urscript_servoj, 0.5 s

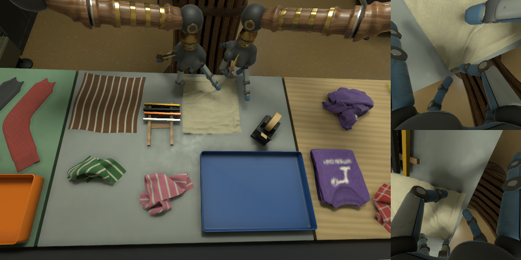R joints 47 64 -134 131 41 -79 -52, 333 -104 49, 0 1 -100, -88 47 0, 60, tips 0 -41 179, 144 0 160, 0 39 179, -146 0 158. L joints 32 75 -140 133 41 -69 -134, 307 100 47, 0 0 -100, 31 -95 0, 32, tips 0 26 179, 146 0 157, 0 -26 179, -146 0 157. Torso joints 479. Base. Camera 890 -125 800, -37 7 -93, 1 100 7
servoj([0.8117, 1.1246, -2.3336, 2.2948, 0.7158, -1.3853, -0.9077]) # right
rq_move(177) # right
set_thumb([0.000, -0.041, 0.179]) # right
set_index([0.144, 0.000, 0.160]) # right
set_middle([0.000, 0.039, 0.179]) # right
set_ring([-0.146, 0.000, 0.158]) # right
servoj([0.5637, 1.3025, -2.4446, 2.3244, 0.7186, -1.2092, -2.3457]) # left
rq_move(214) # left
set_thumb([0.000, 0.026, 0.179]) # left
set_index([0.146, 0.000, 0.157]) # left
set_middle([0.000, -0.026, 0.179]) # left
set_ring([-0.146, 0.000, 0.157]) # left
set_torso([0.479])
set_base([0.000, 0.000, 0.0000])

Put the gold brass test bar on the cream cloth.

servoj([0.9100, 1.1271, -2.2654, 2.3303, 0.7663, -1.4405, -0.7709]) # right
rq_move(92) # right
set_thumb([0.000, -0.074, 0.179]) # right
set_index([0.147, 0.000, 0.156]) # right
set_middle([0.000, 0.074, 0.179]) # right
set_ring([-0.146, 0.000, 0.157]) # right
servoj([0.6550, 1.3436, -2.4039, 2.3897, 0.7613, -1.2396, -2.2697]) # left
set_middle([0.000, -0.025, 0.179]) # left
set_torso([0.478])
set_base([0.000, 0.000, -0.0002])
